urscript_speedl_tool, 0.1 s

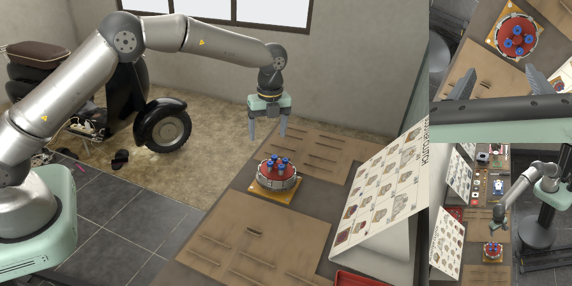R 137 505 794, 1 100 0, 99 -1 16, 80. Base. Camera 1506, -2 56 83, 100 3 0

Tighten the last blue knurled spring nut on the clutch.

speedl(in_tool([0.039, -0.088, -0.156, -0.02, 0.01, -2.00]), a=5)
rq_move(71)
set_base([0.000, 0.000, 0.00])
